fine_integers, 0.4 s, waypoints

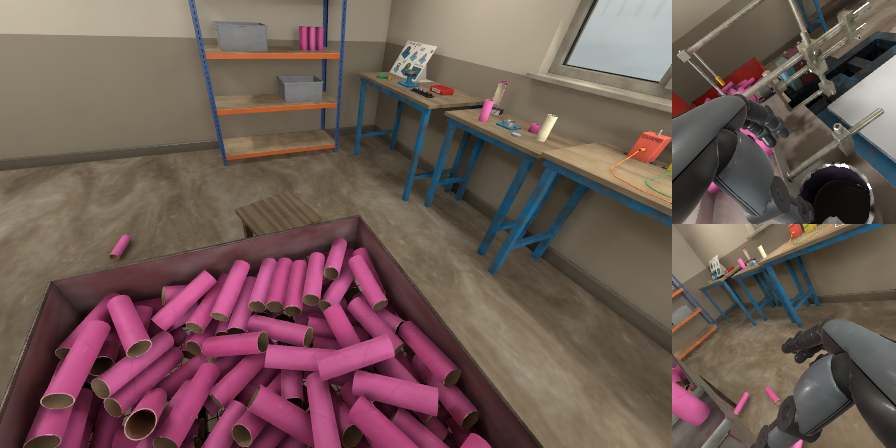R 369 -331 372, 76 47 -45, 49 -87 -8, 96, tips 17 -13 122, 29 106 123, 6 107 125, -18 107 121. L 353 775 372, 14 9 -99, -3 -99 -10, 74, tips 17 -2 123, 28 -92 125, 6 -92 125, -17 -92 121. Base. Camera 742 222 829, 74 -27 -62, -31 -95 5
36908,-33051,37188,-23632,-5545,-14201,9600,1684,-1269,12194,2906,10595,12350,560,10699,12461,-1797,10678,12108,35328,77500,37242,-30397,594,-2062,7390,1703,-159,12326,2769,-9191,12487,560,-9208,12465,-1661,-9177,12125,0,0,0

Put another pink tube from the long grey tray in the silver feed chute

36944,-33060,37173,-23627,-5546,-14201,9600,1682,-1266,12195,2905,10593,12350,560,10697,12462,-1797,10676,12109,40748,68637,38585,-30788,2061,-6214,7409,1709,-69,12391,2813,-9204,12487,560,-9225,12466,-1707,-9190,12126,11,1,2
